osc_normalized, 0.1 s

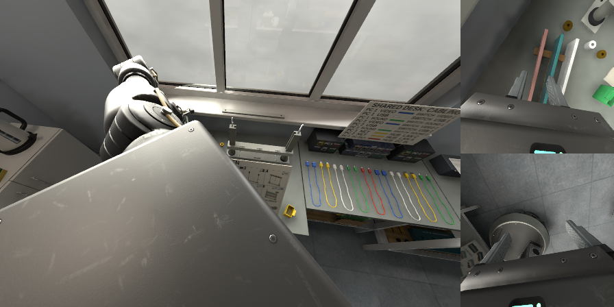R 58 -401 654, 0 0 -100, -71 -71 0, 110. L 273 728 862, 35 -13 -93, -33 -94 1, 40. Base. Head 55 57. Camera 91 57 1608, 32 45 -83, 82 -58 0

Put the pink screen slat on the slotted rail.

[0.003, -0.002, -0.001, 0.000, 0.000, 0.000, -1.00, -0.007, 0.005, 0.000, 0.000, 0.000, 0.000, 0.27, 0.000, 0.000, -0.009, 0.000, 0.000]
